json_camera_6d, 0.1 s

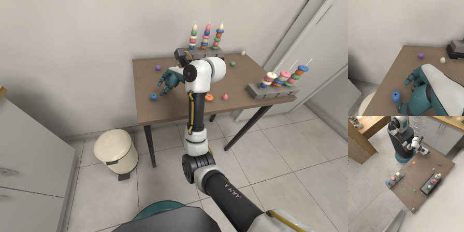R -53 -117 528, -68 54 50, -19 -78 59, 28, tips 15 17 124, 16 76 126, 6 44 74, -10 40 66, -21 39 60. Base. Head -14 37. Camera 409, 6 -61 -79
{"arm": {"position": [-0.053, -0.117, 0.528], "rotation": [-0.710, -0.307, -0.634, -0.190, -0.783, 0.593], "gripper": 0.028, "thumb": [0.015, 0.017, 0.124], "index": [0.016, 0.076, 0.126], "middle": [0.006, 0.044, 0.074], "ring": [-0.010, 0.040, 0.066], "little": [-0.021, 0.039, 0.060]}, "base": [0.000, 0.000, 0.000], "head": [-0.247, 0.640]}

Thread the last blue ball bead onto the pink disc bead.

{"arm": {"position": [-0.064, -0.110, 0.536], "rotation": [-0.710, -0.307, -0.634, -0.190, -0.783, 0.593], "gripper": 0.028, "thumb": [0.015, 0.017, 0.124], "index": [0.015, 0.076, 0.126], "middle": [0.006, 0.044, 0.074], "ring": [-0.010, 0.040, 0.066], "little": [-0.022, 0.040, 0.059]}, "base": [0.000, 0.000, 0.000], "head": [-0.247, 0.640]}
